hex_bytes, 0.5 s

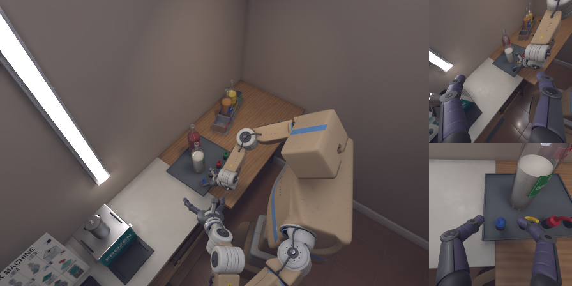R -53 1270 715, -57 67 47, 64 0 77, 59, tips 0 -38 146, 0 38 147. L -40 910 415, -23 53 81, 97 23 12, 126, tips 0 75 146, 0 -74 147. Base. Camera 1397, 0 80 61, 100 0 0

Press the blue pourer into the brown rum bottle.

7738078D68008008009F680085B8018007AF801800800800800800800000800800800800800800800800800
